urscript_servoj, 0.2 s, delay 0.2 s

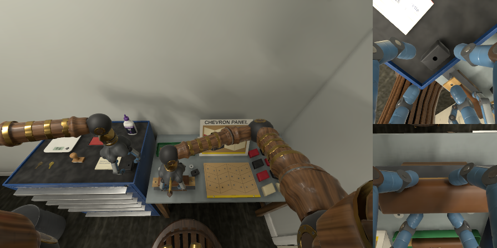R joints 22 67 -108 124 61 -89 64, 396 53 121, 0 0 -100, 74 67 0, 72, tips 0 -46 178, 44 -3 177, -2 46 177, -46 4 177. L joints 70 95 -107 137 81 -74 -115, 466 298 242, 0 -1 -100, 100 -3 0, 83, tips 0 51 179, 51 0 178, 0 -51 179, -51 0 179. Torso joints 440. Base. Camera 116 -2 884, 68 -4 -73, -6 -100 0
servoj([0.3783, 1.1708, -1.8841, 2.1683, 1.0619, -1.5557, 1.1243]) # right
rq_move(161) # right
set_thumb([0.000, -0.046, 0.178]) # right
set_index([0.044, -0.003, 0.177]) # right
set_middle([-0.002, 0.046, 0.177]) # right
set_ring([-0.046, 0.004, 0.177]) # right
servoj([1.2222, 1.6582, -1.8740, 2.3846, 1.4084, -1.2937, -2.0030]) # left
rq_move(147) # left
set_thumb([0.000, 0.051, 0.179]) # left
set_index([0.051, 0.000, 0.178]) # left
set_middle([0.000, -0.051, 0.179]) # left
set_ring([-0.051, 0.000, 0.179]) # left
set_torso([0.440])
set_base([0.000, 0.000, 0.0000])

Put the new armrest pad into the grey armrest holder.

servoj([0.3809, 1.1622, -1.8929, 2.1568, 1.0530, -1.5488, 1.1227]) # right
rq_move(180) # right
set_thumb([0.000, -0.041, 0.176]) # right
set_index([0.037, -0.001, 0.175]) # right
set_middle([0.000, 0.039, 0.175]) # right
set_ring([-0.039, 0.001, 0.175]) # right
set_index([0.051, 0.001, 0.178]) # left
